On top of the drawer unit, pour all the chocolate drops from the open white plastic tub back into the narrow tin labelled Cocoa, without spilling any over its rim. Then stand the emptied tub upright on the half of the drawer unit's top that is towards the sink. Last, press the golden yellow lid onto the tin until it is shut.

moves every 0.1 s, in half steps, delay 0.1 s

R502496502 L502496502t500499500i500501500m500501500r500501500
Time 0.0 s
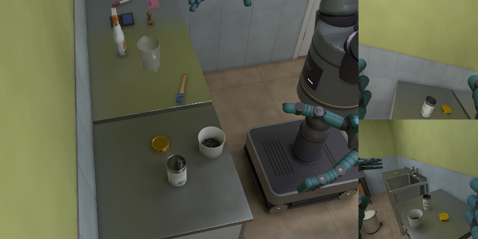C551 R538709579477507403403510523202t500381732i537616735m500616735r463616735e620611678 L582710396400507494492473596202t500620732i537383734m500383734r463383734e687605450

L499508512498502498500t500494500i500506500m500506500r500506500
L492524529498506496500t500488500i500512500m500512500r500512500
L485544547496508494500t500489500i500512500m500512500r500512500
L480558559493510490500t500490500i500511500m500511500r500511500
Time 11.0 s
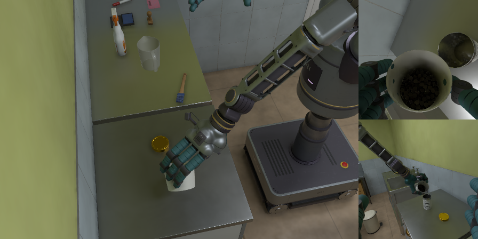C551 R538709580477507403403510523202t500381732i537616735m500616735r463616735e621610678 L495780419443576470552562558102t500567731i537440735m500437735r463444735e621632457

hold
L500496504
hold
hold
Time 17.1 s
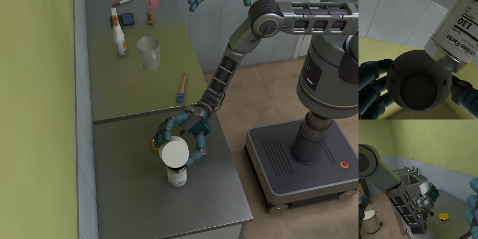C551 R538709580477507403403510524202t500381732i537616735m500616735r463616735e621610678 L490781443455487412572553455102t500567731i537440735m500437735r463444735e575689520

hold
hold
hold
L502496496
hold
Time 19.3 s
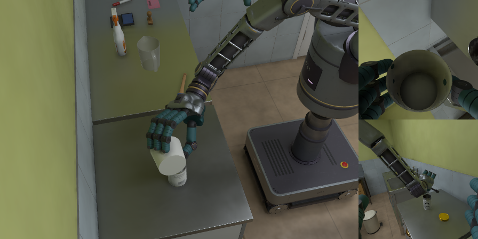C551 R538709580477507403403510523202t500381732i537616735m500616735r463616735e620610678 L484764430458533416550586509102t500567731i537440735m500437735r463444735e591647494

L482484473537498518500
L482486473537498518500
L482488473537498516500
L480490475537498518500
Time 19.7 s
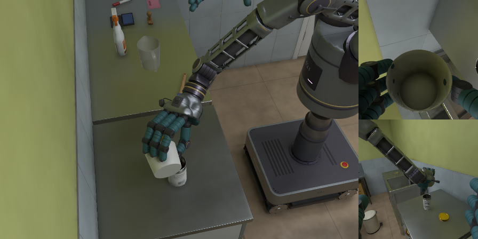C551 R538709580477507403403510523202t500381732i537616735m500616735r463616735e620610678 L479763425455548425539586532102t500567731i537440735m500437735r463444735e598641483

L480492473537498518500
L478498475537498518500e532498440
L476498473535500518500
L478502473535498518500
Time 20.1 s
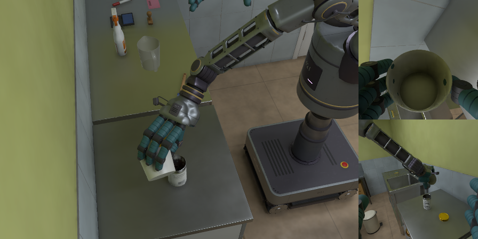C551 R538709580477507403403510523202t500381732i537616735m500616735r463616735e621610678 L475763421452559436529580552102t500567731i537440735m500437735r463444735e603639475

L478504473537498518500
L476508475537498520500
L476510473537500520500
L476516475535500520500
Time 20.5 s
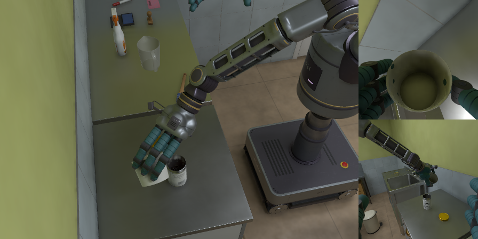C551 R538709580477507403403510523202t500381732i537616735m500616735r463616735e621610678 L469765417446568450518567572102t500567731i537440735m500437735r463444735e608640465

L476518473535500518500
L474524476537498518500
L472526474537498520500
L470534474535498520500
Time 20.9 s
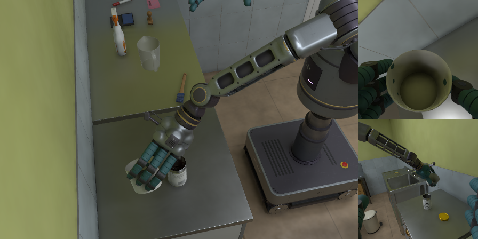C551 R538709580477507403403510524202t500381732i537616735m500616735r463616735e621610678 L462770412438572469508546589102t500567731i537440735m500437735r463444735e613649452

L470542474535498520500
L466552474535498522500
L466562472535498522500
L468576474533498522500e516662435
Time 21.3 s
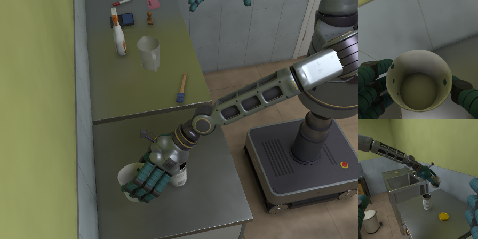C551 R538709580477507403403510524202t500381732i537616735m500616735r463616735e621610678 L455779408431570485502523597102t500567731i537440735m500437735r463444735e616671437

R502498502 L470586474531498520500e507664459
L473596482525498518500e501666480
L479602485519498517500e498666496
L490600495513498513500e498650506
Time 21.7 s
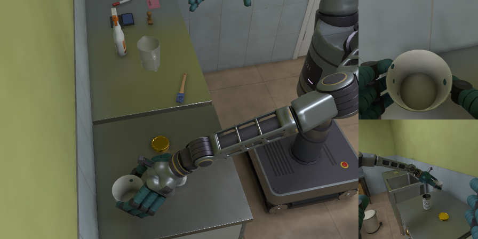C551 R538709579477507403403510524202t500381732i537616735m500616735r463616735e621610678 L449795403425566496499505600102t500567731i537440735m500437735r463444735e617694432

L496584496507498510500
L500564502
L500546504t500485499i500509499m500508499r500508499
L500526506t500494500i500504500m500503500r500503500
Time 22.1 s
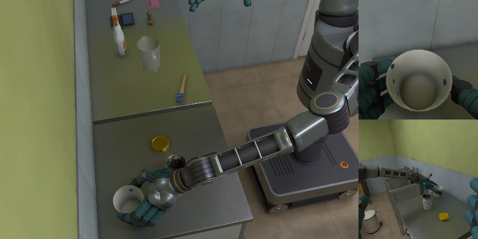C551 R538709579477507403403510524202t500381732i537616735m500616735r463616735e621610678 L448812402422563499499500600102t500567731i537440735m500437735r463444735e617719434

R502498502 Lt500501500i500499500m500499500r500499500
L502500504t500501500
L504498504t500502500i500498500m500498500r500498500
L504498504500500502500t500502500i500498500m500498500r500498500
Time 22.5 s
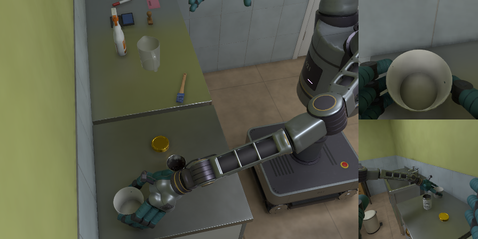C551 R538709580477507403403510523202t500381732i537616735m500616735r463616735e621610678 L448813402422563498498500600105t500569732i537438735m500436735r463442735e617720434

Lt500504500i500495500m500495500r500495500
Lt500510500i500488500m500490500r500484500
L502494502t500512500i500486500m500489500r500482500
Lt500508500
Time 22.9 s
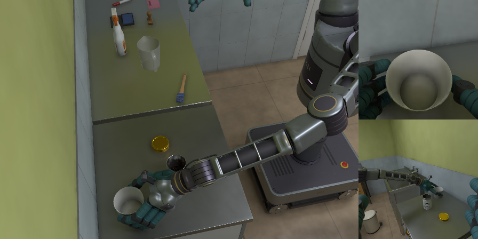C551 R538709580477507403403510523202t500381732i537616735m500616735r463616735e621610678 L448814402422562499498500600117t500575732i537430735m500429735r463433735e617721434

Lt500503500
Lm500498500
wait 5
L502494506
L502492508
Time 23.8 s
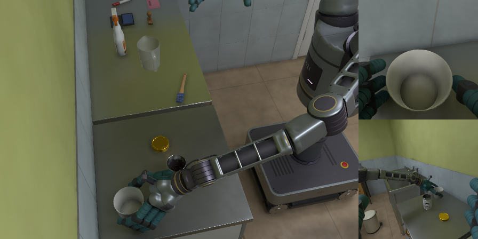C551 R538709579477507403403510523202t500381732i537616735m500616735r463616735e621610678 L447814402422562499498500600128t500580732i537423735m500423735r463423735e617721434

hold
hold
hold
hold
L518482503t500504500i500495500m500495500r500495500
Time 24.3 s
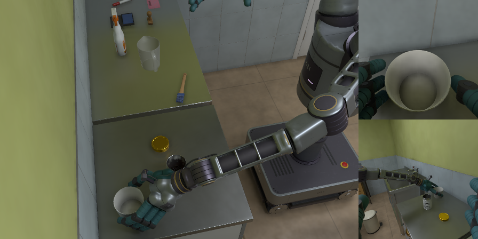C551 R538709580477507403403510523202t500381732i537616735m500616735r463616735e621610678 L447813403422562499498500600128t500580732i537423735m500423735r463423735e617720434

L536466502t500510500i500490500m500490500r500490500
L556446500
L566432504500502498500
L574418505
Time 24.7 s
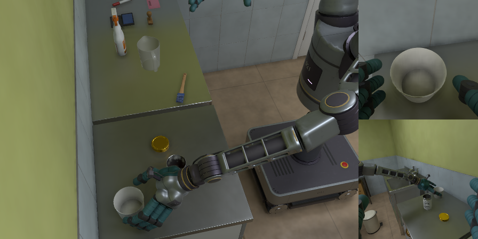C551 R538709579477507403403510523202t500381732i537616735m500616735r463616735e620610678 L455807403421561497497501600145t500588732i537414735m500414735r463414735e623710427

L576406505
L579402507e559386476
L575402507e559400482
L565408510e559424484
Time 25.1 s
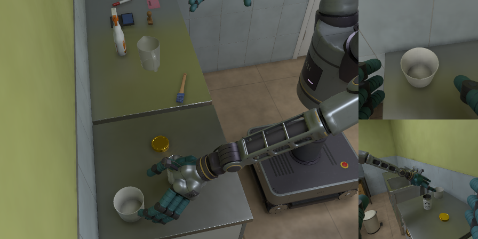C551 R538709579478507403403510523202t500381732i537616735m500616735r463616735e620611678 L472787403421561497497502600148t500590732i537413735m500414735r463413735e637676421

L553418509e557448484
R502496502 L539430508e545466487
L526444504e533484488
L512466505502502498500e519504489
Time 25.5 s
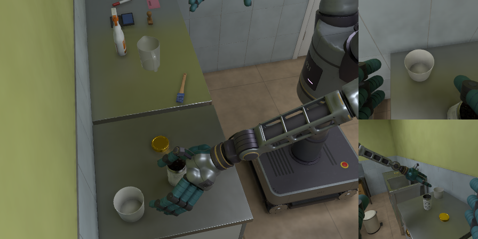C551 R538709579477507403403510523202t500381732i537616735m500616735r463616735e620610678 L480773404422562497498501600148t500590732i537413735m500414735r463413735e645663420

Le507514492
hold
hold
hold
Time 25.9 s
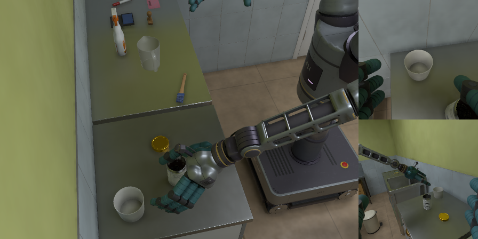C551 R538709579477507403403510523202t500381732i537616735m500616735r463616735e620610678 L481772403422563498498501600148t500590732i537413735m500414735r463413735e647663419

hold
hold
hold
L500494504
hold
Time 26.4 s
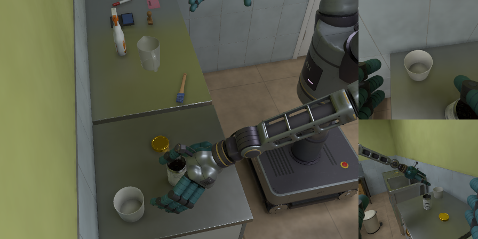C551 R538709579477507403403510523202t500381732i537616735m500616735r463616735e620610678 L481772404422563498498501600148t500590732i537413735m500414735r463413735e647663419

hold
hold
hold
Lt500502501i500495500m500498500r500495500
Lt500509502i500475498m500490501r500475498
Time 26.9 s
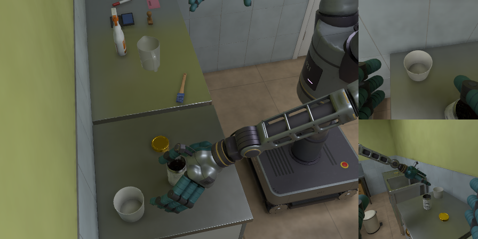C551 R538709580477507403403510523202t500381732i537616735m500616735r463616735e620610678 L481772404422563498498501600148t500590732i537412735m500413735r463413735e647663419

Lt500517502i500453490m500480501r500452490
Lt500521501i500434476m500481501r500439480
Lt500518500i500454480m500481499r500454480
Li500473484m500488499r500472483
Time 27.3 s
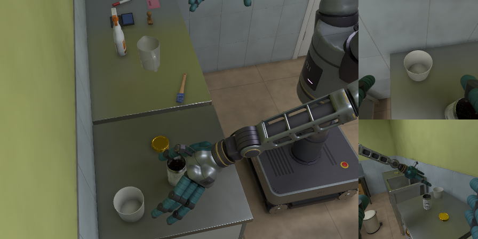C551 R538709580477507403403510523202t500381732i537616735m500616735r463616735e620610678 L481772404422563498498501600186t500608734i537355721m500393736r463358723e647663419

Lt500506500i500488490r500485488
Lt500506498r500490492
hold
L501498514500502498500t500495499m500506500
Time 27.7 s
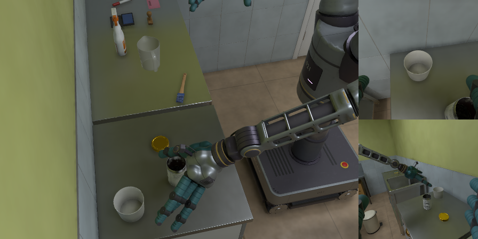C551 R538709580477507403403510523202t500381732i537616735m500616735r463616735e620610678 L481772404422563498498501600202t500618733i537337707m500383735r463336707e647663419

L498500538500502494500t500489500m500511500
L494502566497504488500t500489500m500511500
L489504587497506484500t500491499m500510499
L486508599495508480500t500493499m500510499e430456561
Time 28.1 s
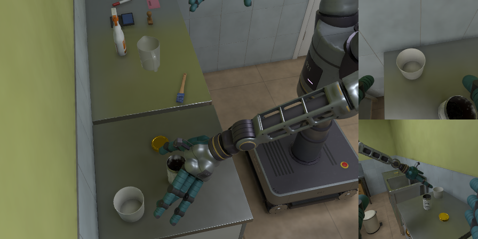C551 R538709579477507403403510523202t500381732i537616735m500616735r463616735e621610678 L480773413425566500501501600184t500607733i537336707m500395735r463336706e643660422

L487512605495508476500t500494499m500511499
L485512611495508476500t500494500m500512500
L487518609494508474500t500493500m500512500
L485520609494508474500t500493500m500513500e426498561
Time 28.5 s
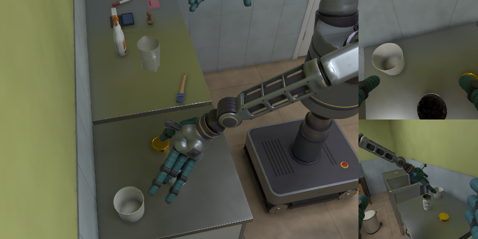C551 R538709580477507403403510523202t500381732i537616735m500616735r463616735e620610678 L477777436437578502508504600160t500599732i537336707m500410734r463336706e628650437

L485524609494510472500t500492500m500512500e424512559
L485532607494510472500t500492500m500513500e422524559
L482538603494510472500t500492500m500513501e420538559
L482544599494512472500t500491500m500513500e416554559
